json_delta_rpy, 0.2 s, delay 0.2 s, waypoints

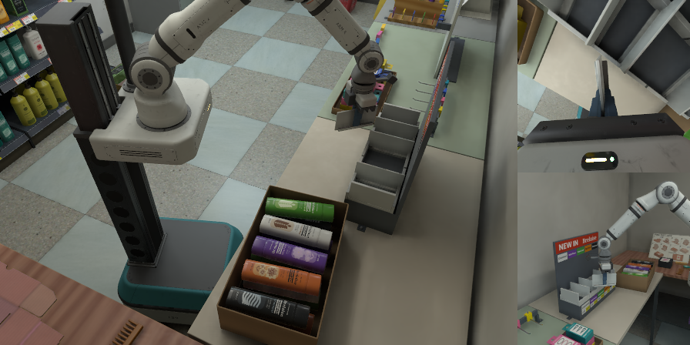R 647 82 174, 0 1 -100, 37 -93 -1, 3. Base. Camera 456 -936 937, -8 70 -71, 99 11 -1

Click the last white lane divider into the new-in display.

{"arm": {"position": {"x": 35.1, "y": -46.5, "z": 30.0}, "rotation": {"roll": -0.9, "pitch": 0.2, "yaw": -17.6}, "grip": 0.00}, "base": {"forward": 1.0, "left": 0.0, "turn_left": 0.0}}
